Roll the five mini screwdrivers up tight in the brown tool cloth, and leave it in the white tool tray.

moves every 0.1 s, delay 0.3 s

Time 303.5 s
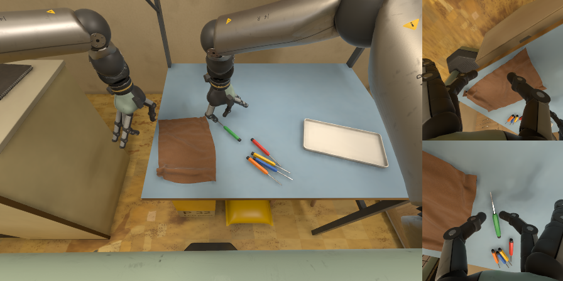C555 R509631369504600503582495556023t500479645i523603629m500520647r477602630e555526319 L443627354511599495559498581054t500536645i523399631m500464647r477398629e390532304

L499500478498482499500
L499500479499482499500e488503488
L499500479499482499500
L499500479498482498500
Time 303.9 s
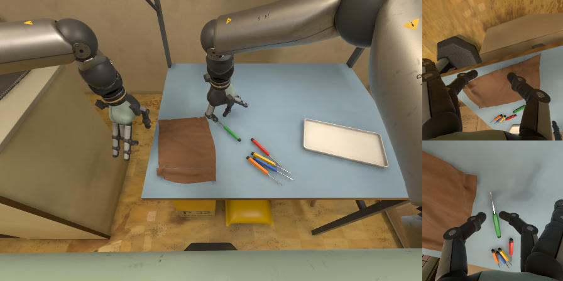C555 R509631369504600503582495556023t500479645i523603629m500520647r477602630e555526319 L442627345514599496535498594054t500536645i523399631m500464647r477398629e382535299

L499501479498482498500
L500500483499487499500
L501499491500494500500
hold
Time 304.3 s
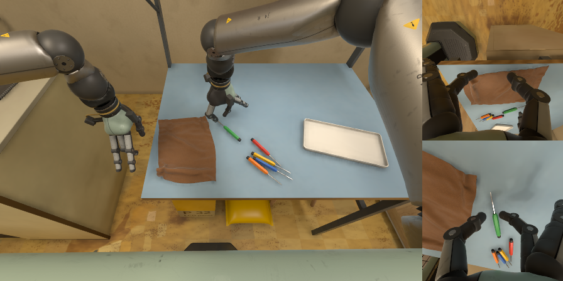C555 R509631369504600503582495556023t500479645i523603629m500520647r477602630e555526319 L441627337516599499511499599054t500536645i523399631m500464647r477398629e375537292

hold
hold
Rt500497502m500502501
Rt500484505m500515504
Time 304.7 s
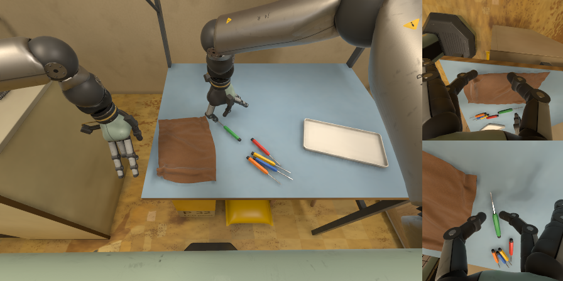C555 R509631369504600503582495556023t500479645i523603629m500520647r477602630e555526319 L441627333517598500499500600054t500536645i523399631m500464647r477398629e372538289

Rt500465505m500535504
Rt500456501m500544500
Rt500459497m500541496
Rm500526495
